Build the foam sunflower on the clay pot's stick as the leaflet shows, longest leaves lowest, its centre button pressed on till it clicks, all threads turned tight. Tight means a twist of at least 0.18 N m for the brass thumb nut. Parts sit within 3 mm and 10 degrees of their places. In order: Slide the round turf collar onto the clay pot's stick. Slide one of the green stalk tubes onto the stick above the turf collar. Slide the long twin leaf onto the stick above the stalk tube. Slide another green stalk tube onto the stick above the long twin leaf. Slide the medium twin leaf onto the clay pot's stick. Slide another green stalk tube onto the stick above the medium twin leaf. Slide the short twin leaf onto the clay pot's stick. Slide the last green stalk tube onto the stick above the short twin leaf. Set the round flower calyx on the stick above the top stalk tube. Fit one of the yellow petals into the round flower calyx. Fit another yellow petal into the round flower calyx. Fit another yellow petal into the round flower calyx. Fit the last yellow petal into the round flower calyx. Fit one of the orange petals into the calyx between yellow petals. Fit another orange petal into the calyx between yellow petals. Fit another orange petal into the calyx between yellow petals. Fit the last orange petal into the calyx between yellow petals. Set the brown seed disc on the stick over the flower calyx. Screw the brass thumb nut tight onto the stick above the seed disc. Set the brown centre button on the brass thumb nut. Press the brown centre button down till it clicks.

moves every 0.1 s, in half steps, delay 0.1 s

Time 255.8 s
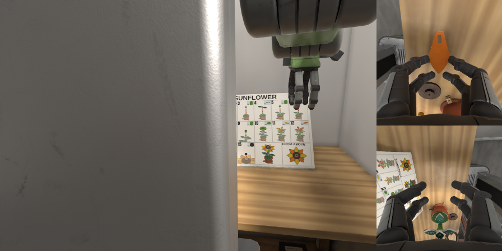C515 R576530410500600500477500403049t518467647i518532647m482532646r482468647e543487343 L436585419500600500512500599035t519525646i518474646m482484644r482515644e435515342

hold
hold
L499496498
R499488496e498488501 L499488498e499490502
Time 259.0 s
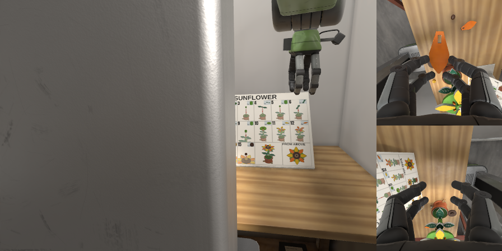C515 R575519410500600500477500403049t518467647i518532647m482532646r482468647e543476343 L444522430499600500544500590035t519524646i518474646m482484644r482515644e436484357

L617492457499522498500e518498489
L615496458498522499500e519498493
R498498499 L615500458498522499500e520502499
L617498457499522498500e524500504
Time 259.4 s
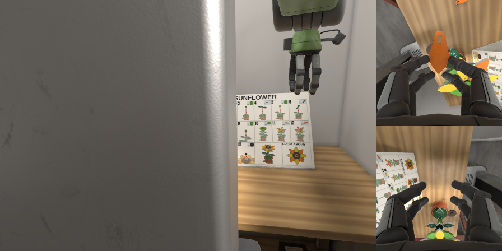C515 R576519410500600500477500403049t518467647i518532647m482532646r482468647e543476343 L468520422499600500558500581035t519524646i518474646m482484644r482515644e440483354

L617498457499522498500e529498508
L617498457499522498500e535496513
L615498458499522498500e539494514
L613498458499522498500e546494516
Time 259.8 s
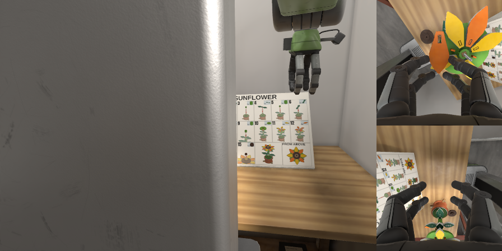C515 R575519410500600500477500403049t518467647i518532647m482532646r482468647e543476343 L492520414499600501570501571035t519525646i518474646m482484644r482515644e446482356

L603506461499526498500e545498514
L586518466499528498500
L550532480499522498500
L518538491499514496500e504518501
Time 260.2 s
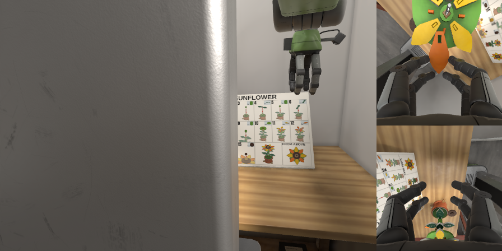C515 R576519410500600500477500403049t518467647i518532647m482532646r482468647e543477343 L511522407498600500582501557035t519525646i518474646m482484644r482515644e455482359

L499528498
L496512499
hold
hold
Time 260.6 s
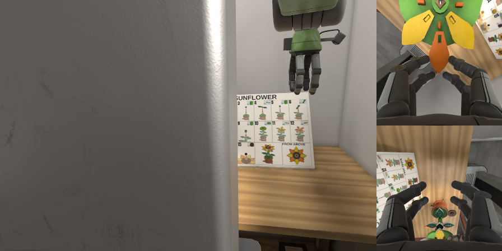C515 R575519410500600500477500403049t518467647i518532647m482532646r482468647e543476343 L512527406500600500584500554035t519524646i518474646m482484644r482515644e455484358

L489502511502504499500
L479506522502506501500
L479512520
L486512510
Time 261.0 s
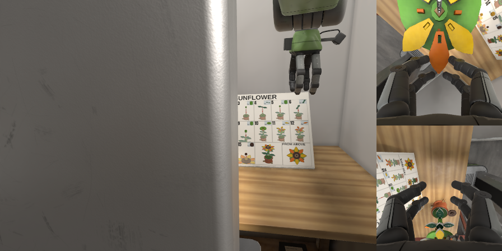C515 R576519410499600500477500403049t518467647i518532647m482532646r482468647e543476343 L510527409499600501586500552035t519524646i518474646m482484644r482515644e455485359

L492510502
L498508499
L499506498
L500504500
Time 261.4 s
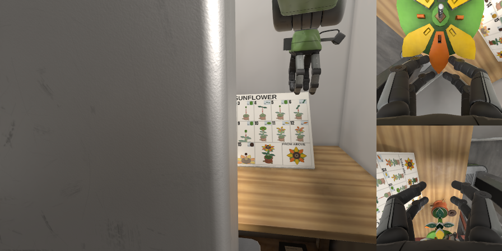C515 R575519410500600500477500403049t518467647i518532647m482532646r482468647e543476343 L509530410499600501586500552035t519524646i518474646m482484644r482515644e454487359

L498504501500498500500
L498506501
L498506501500496500500
L501504502
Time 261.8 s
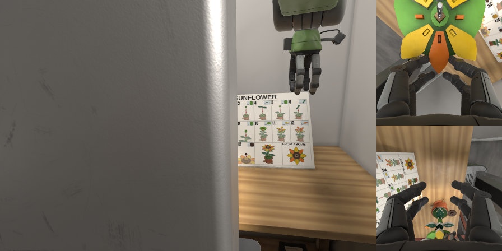C515 R576519410499600500477500403049t518467647i518532647m482532646r482468647e543476343 L509531411499600501585500552035t519525646i518474646m482484644r482515644e455487359

hold
hold
hold
L497500497t500496499i500506499
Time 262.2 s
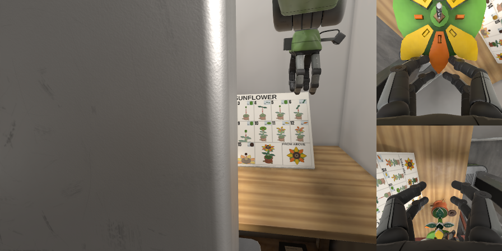C515 R576519410499600500477500403049t518467647i518532647m482532646r482468647e543476343 L510531411499600501585500553035t519524646i518474646m482484644r482515644e455487360

Lt500501500i500501500
Li500499500m500499500r500501500
L498498499t500501500i500498500m500498500r500502500
Lt500501500
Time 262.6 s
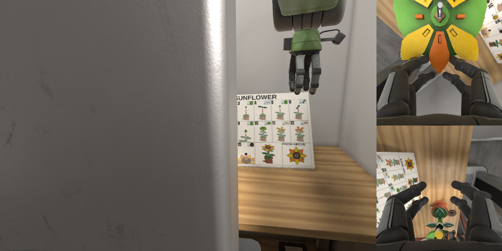C515 R576519410499600500477500403049t518467647i518532647m482532646r482468647e543476343 L509532411499600501585500553038t519526647i518472647m482484644r482516644e455488359

L497498497r500502500
L502498491m500499500
L506496486m500497501r500503501
L508490483t500499500i500502500m500494502r500506502
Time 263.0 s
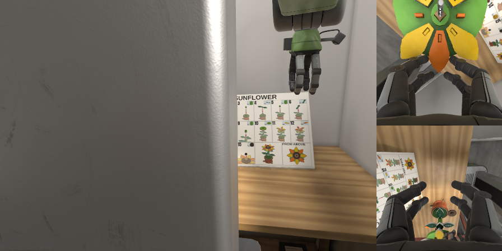C515 R576519410499600500477500403049t518467647i518532647m482532646r482468647e543476343 L510531410499600501585500553040t519527647i518471647m482482644r482518644e455487359

L506480484m500493502r500507502
L502458491500498500500i500502500r500506502
L493438506500494500500m500496501
L473434537498478499500
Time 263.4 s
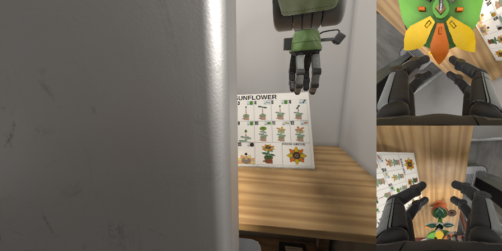C515 R576519410499600500477500403049t518467647i518532647m482532646r482468647e543476343 L511525408499600501584500554037t519526647i518473647m482476646r482525646e455485359

L451444563495460497500r500501500
L433456581494446493500r500501500e490468538
L421466582494440493500e483482538
L410484573496438493500e473498528
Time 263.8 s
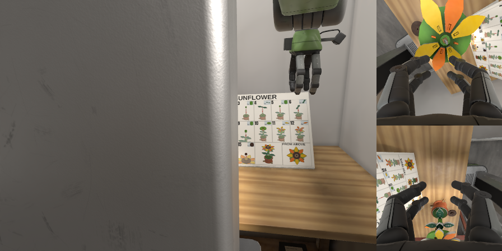C515 R576519410499600500477500403049t518467647i518532647m482532646r482468647e543476343 L501515421503600498564500576037t519526647i518473647m482474647r482526647e454476364

L402498558496438493500e464506514
Re501498502 L396512543498436492500e459518503
L392518536498436492500
L391528534500436492500
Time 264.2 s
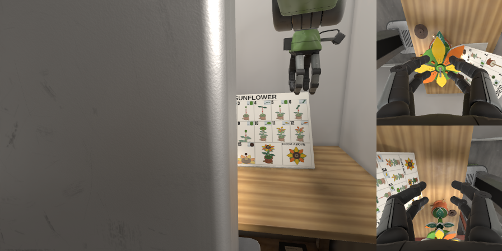C515 R576519410500600500477500403049t518467647i518532647m482532646r482468647e543476343 L481515433510599497524500597037t519526647i518473647m482474647r482526647e447477368

L392532536500438492500
L394542536502438493500
L396548537502438493500
L401556534502442493500
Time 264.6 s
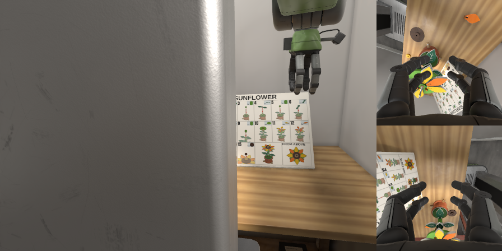C515 R575519410499600500477500403049t518467647i518532647m482532646r482468647e543476343 L459523441516599503479500598037t519526647i518473647m482474647r482526647e439482366

L409560531505446495500
L421560528505452496500
L428558526505456496500
L433558527505458496500
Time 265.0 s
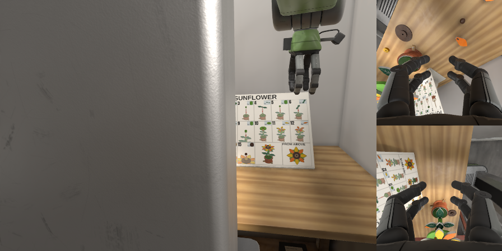C515 R575519410500600500477500403049t518467647i518532647m482532646r482468647e543476343 L441535448518598511445501584037t519526647i518473647m482474647r482526647e434489366

L433560527507456496500
L429564528508454498500
L423568530508452498500
L421570530508452498500
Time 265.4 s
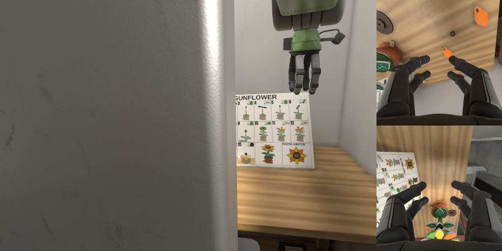C515 R575519410500600500477500403049t518467647i518532647m482532646r482468647e543476343 L427548454517597520422501562037t519526647i518473647m482474647r482526647e431494366

L421570530508452498500
L427566529508454500500
L431562529508456500500
L429564530508454500500
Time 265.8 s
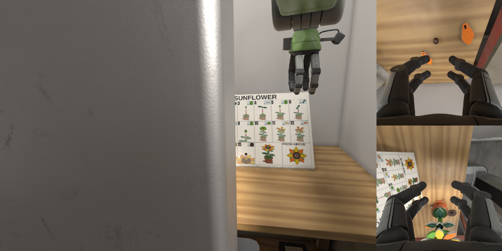C515 R575519410500600500477500403049t518467647i518532647m482532646r482468647e543476343 L410562461511595528405501533037t519526647i518473647m482474647r482526647e427498369

L426566531509452502500
L426568531509450502500
L429564530509454502500
L444552524507462502500
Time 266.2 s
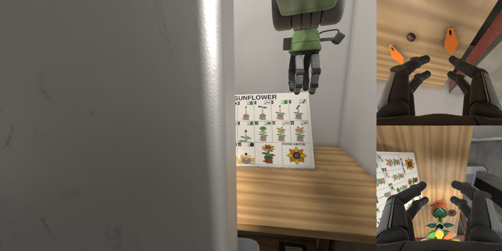C515 R575519410500600500477500403049t518467647i518532647m482532646r482468647e543476343 L394576468501594535400501499037t519526647i518473647m482474647r482526647e422500375

L461536517505474505500
L481516507503486503500
hold
L504498499
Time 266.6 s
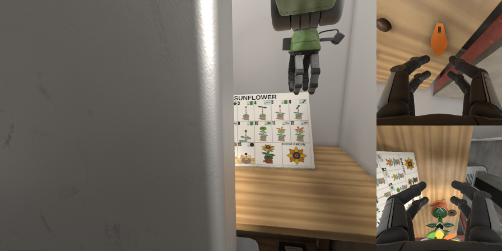C515 R575519410500600500477500403049t518467647i518532647m482532646r482468647e543476343 L387583471494593537401501483037t519526647i518473647m482474647r482526647e419499380

hold
L502500499t500503500i500498500m500497500r500503500e498484507
L502512499t500508500i500492500m500492500r500508500
L502524499t500508500i500492500m500492500r500508500
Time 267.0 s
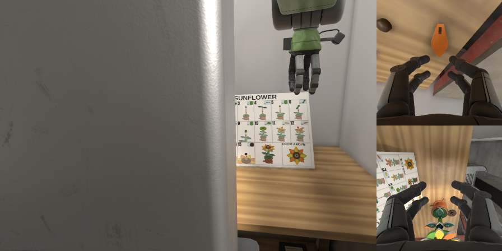C515 R575519410500600500477500403049t518467647i518532647m482532646r482468647e543476343 L387583471494593537401500483039t519528647i518473647m482473647r482528647e419499381

L503538495m500494500
L501538498
L503536497t500501500
L503528497
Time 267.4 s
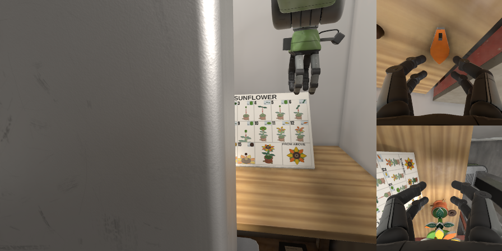C515 R575519410500600500477500403049t518467647i518532647m482532646r482468647e543476342 L387591471494593537401500483053t519534647i518466646m482466647r482534647e418498384

L501516498
hold
hold
Lt500497500i500502500m500503500r500497500
Lt500492500i500508500m500508500r500492500
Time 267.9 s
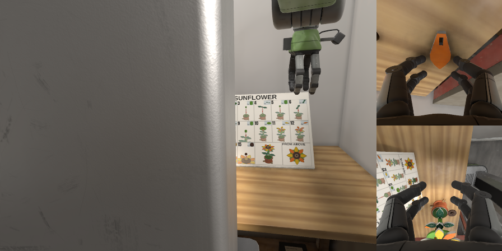C515 R575519410500600500477500403049t518467647i518532647m482532646r482468647e543476342 L388594471494593537401500483053t519535647i518466646m482466647r482534647e417497386

Lt500488500i500512500m500512500r500488500
Lt500493500i500508500m500507500r500497500
Lt500496499i500506499m500506499r500494499
Lt500493497i500510497m500509497r500490497
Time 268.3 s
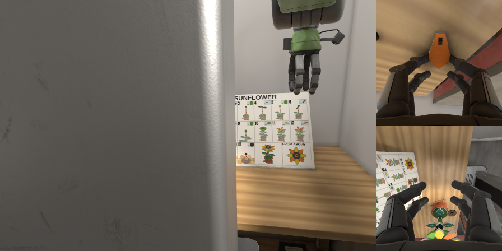C515 R575519410500600500477500403049t518467647i518532647m482532646r482468647e543476342 L388593471494593537401500483037t518526647i518473647m482475647r482526647e417497386

L501498498
L501478498t500492498i500510498m500507498r500492498
L505454496501502502500t500494499i500508499m500502500r500498500
L521432494502508501500t500495500i500507499m500499501r500501501
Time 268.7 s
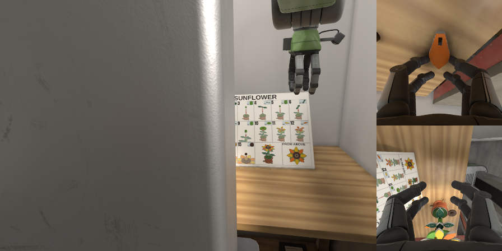C515 R575519410500600500477500403049t518467647i518532647m482532646r482468647e543476342 L388593471494593537401500483035t518525646i518474646m482483644r482516644e417498385

L540422489502512499500t500495499i500509498m500499500r500501500
L566422484500520500500t500494499i500510498m500501500r500499500
L586426482500526500500t500493498i500510497r500498499
L594432480499528498500
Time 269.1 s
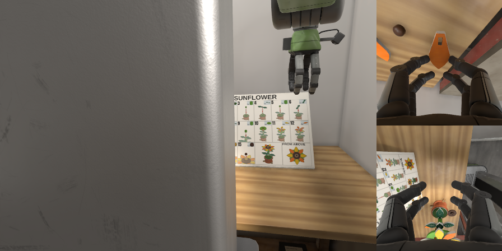C515 R575519410500600500477500403049t518467647i518532647m482532646r482468647e543476342 L395578469496592538400499491035t518525647i518474646m482483644r482516644e423499375

L592434481499528498500
L586438482499526498500
L583440483499526498500
L586438482498526499500
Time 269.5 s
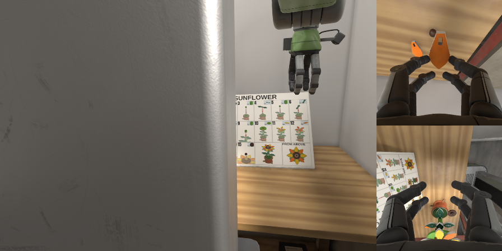C515 R575519410500600500477500403049t518467647i518532647m482532646r482468647e543476343 L414565465503592538400499510035t518525647i518474646m482484644r482515644e429498367

L594432480498528501500
L600428479500530500500
L600428479499532498500
L602428478499532498500
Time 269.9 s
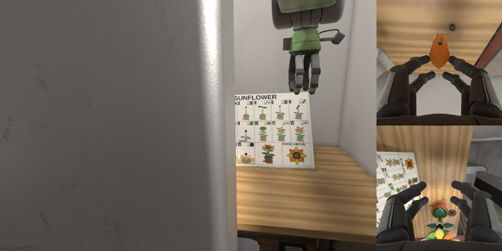C515 R575519410500600500477500403049t518467647i518532647m482532646r482468647e543476343 L432552462509593537404499528035t518525647i518474646m482485644r482515644e433496362

L602428478499530498500
L600428479498530499500
L600426480498532499500
L602432478498532499500
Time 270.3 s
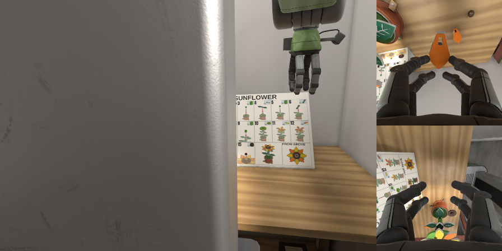C515 R575519410500600500477500403049t518467647i518532647m482532646r482468647e543476343 L453537457517593534412499547035t518525647i518474646m482485644r482515644e437492360

L604436478499530498500
L610444476499530498500
L615454474499528498500
L617470474499526498500
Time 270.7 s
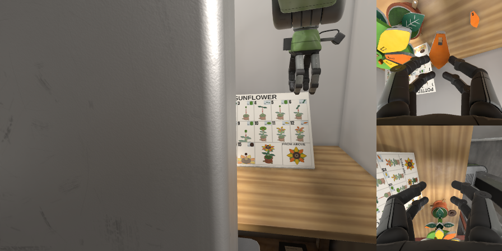C515 R575519410500600500477500403049t518467647i518532647m482532646r482468647e543476343 L474524453523593529424499565035t518525647i518474646m482485644r482515644e441487363

L617482474499524498500
L619494473499524498500
L619500473499522498500
L611504475499520498500
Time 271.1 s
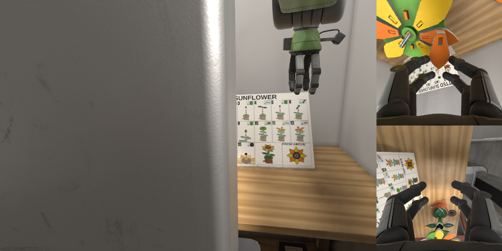C515 R575519410500600500477500403049t518467647i518532647m482532646r482468647e543476342 L499520448528593524436499577035t518525647i518474646m482485644r482515644e448485366

L601508476499518498500
L570518483499512498500
L535524490
L509518495
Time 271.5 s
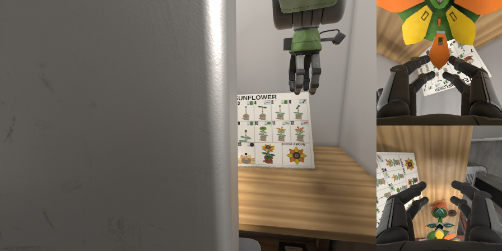C515 R576519410500600500477500403049t518467647i518532647m482532646r482468647e543476342 L519522443531593520446499584035t518525647i518474646m482485644r482515644e456483370

L499506498t500495499i500506499m500497501r500503501
Lt500497499i500504499m500495501r500505502
hold
L495500497i500505499
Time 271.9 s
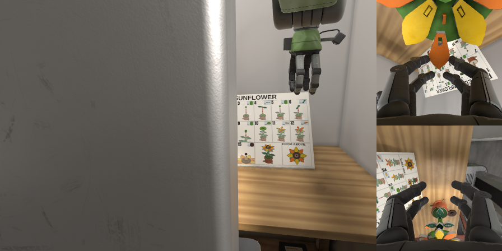C515 R575519410500600500477500403049t518467647i518532647m482532646r482468647e543476342 L521525443531593520446500584036t518525647i518474646m482482645r482517645e456484370

L484502494500498500500
L470504490500496500500
L468508490500494500500
L479510493
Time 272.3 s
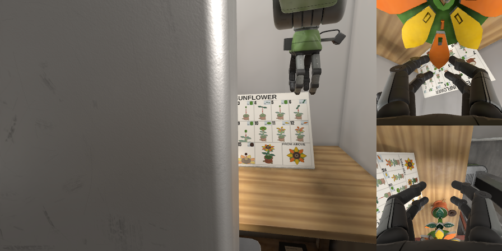C515 R576519410499600500477500403049t518467647i518532647m482532646r482468647e543476342 L518526442531593521445500584036t518525647i518473646m482480645r482520646e454485368

L489510497
L496508499
L499506498
L499506498
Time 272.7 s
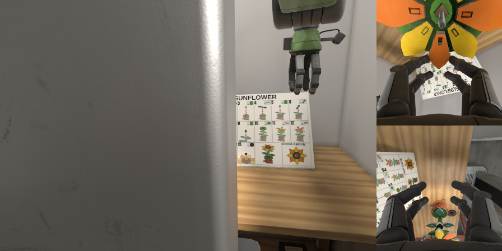C515 R575519410500600500477500403049t518467647i518532647m482532646r482468647e543476342 L515528442531593521444500583036t518525647i518473646m482480645r482520646e453486367

L499504496501502502500
L496504495
L498504494502502499500
L498506494
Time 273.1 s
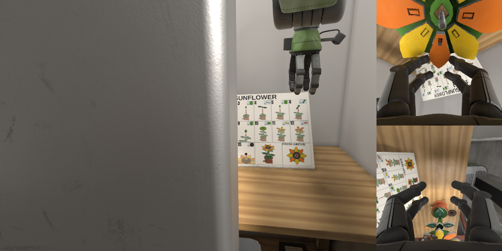C515 R576519410499600500477500403049t518467647i518532647m482532646r482468647e543476342 L515529441530593521444499583036t518525647i518473646m482480645r482520646e453487366

L499504496500502500500
L498500499
Re501498502 Le501506504
hold
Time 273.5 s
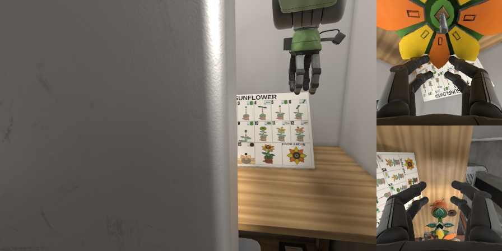C515 R576519410500600500477500403049t518467647i518532647m482532646r482468647e543476342 L515530441531593521445499584036t518525647i518473646m482480645r482520646e453487366

hold
hold
hold
Lt500497499i500504499
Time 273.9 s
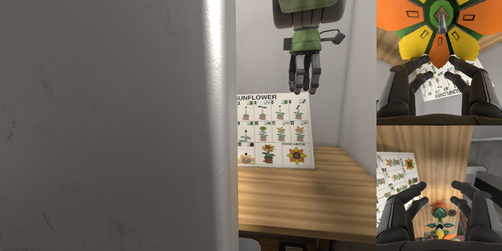C515 R576519410499600500477500403049t518467647i518532647m482532646r482468647e543475342 L515530441531593521445499584036t518525647i518473646m482480645r482520646e453488366

Lt500499500i500501500
L499500498t500501500i500499500
Li500499500m500498500r500502500
L499498496t500501500
L499498498m500499500r500501500
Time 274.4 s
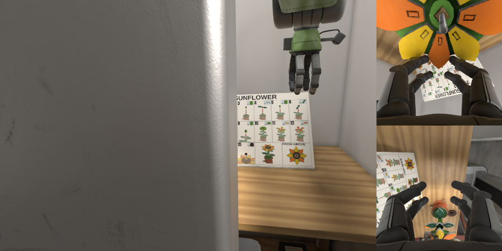C515 R576519410499600500477500403049t518467647i518532647m482532646r482468647e543475342 L515530441530593521445499584039t518527647i518472647m482479645r482520646e453488366

L504498501
L510496506
L515488508
L512478507t500499500m500498500r500503500
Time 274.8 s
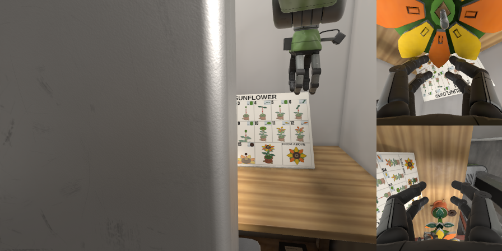C515 R575519410500600500477500403049t518467647i518532647m482532646r482468647e543475342 L517529442531593521445499584039t518527647i518472646m482478645r482521646e454488367

L502458506i500502500m500497501r500504501
L485444504m500496501r500504501
L447454511499500502500r500503501
L408480521495500505500
